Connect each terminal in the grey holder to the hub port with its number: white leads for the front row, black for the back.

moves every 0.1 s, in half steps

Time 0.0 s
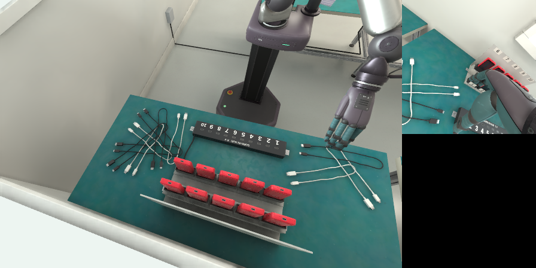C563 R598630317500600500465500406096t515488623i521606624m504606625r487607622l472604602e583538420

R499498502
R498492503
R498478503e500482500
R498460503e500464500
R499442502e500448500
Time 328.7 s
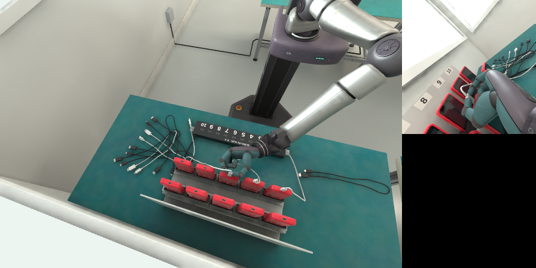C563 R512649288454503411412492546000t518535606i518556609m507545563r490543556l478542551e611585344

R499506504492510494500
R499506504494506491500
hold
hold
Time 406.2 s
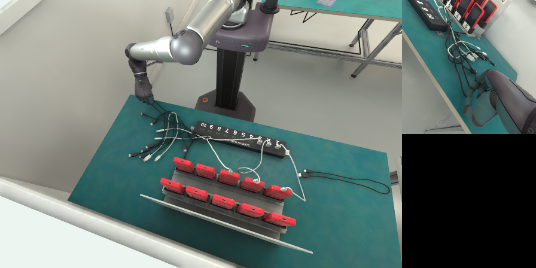C563 R427684390503600492515491401000t518538606i520550608m506545563r490542556l478542551e482597375

hold
hold
hold
hold
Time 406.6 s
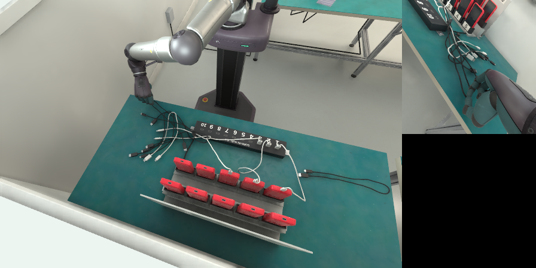C563 R427684390503600492515492401000t518538606i520550608m506545563r490542556l478542551e481597376

hold
R488498503499498502500
R475496507499496502500
R463494510
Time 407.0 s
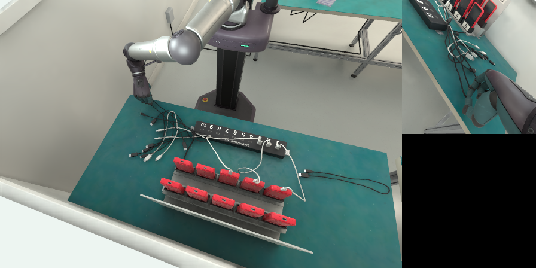C563 R425683390503600492516491402000t518538606i520550608m506545563r490542556l478542551e480597376

R457492511500496500500
R456492512500494500500
R456492512
R455492514500494500500
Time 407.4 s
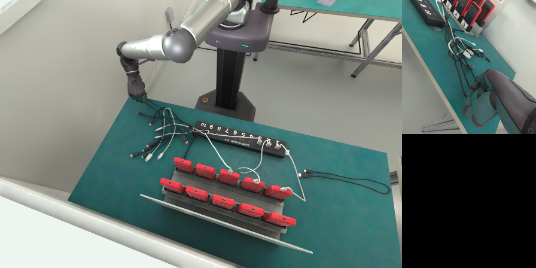C563 R418682392503600492519491402000t518538606i520550608m506545563r490542556l478542551e475598379

R453492513
R453492513500494500500
R457492511
R468494509
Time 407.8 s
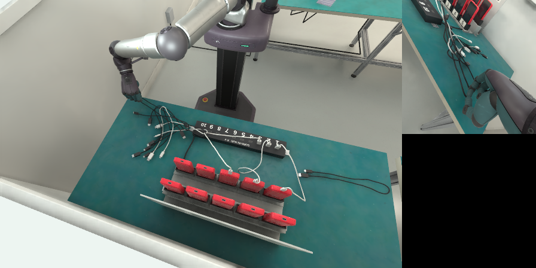C563 R411681393504600492521491403000t518538606i520550608m506545563r490542556l478542551e470598383

hold
hold
hold
hold
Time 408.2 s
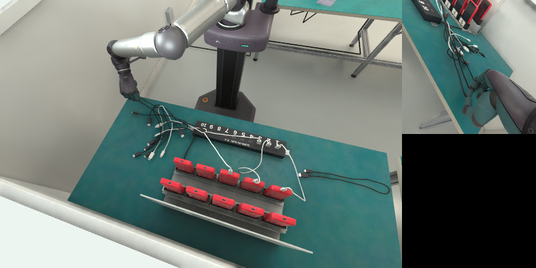C563 R410681393503600492521491403000t518538606i520550608m506545563r490542556l478542551e468598385

hold
hold
hold
hold
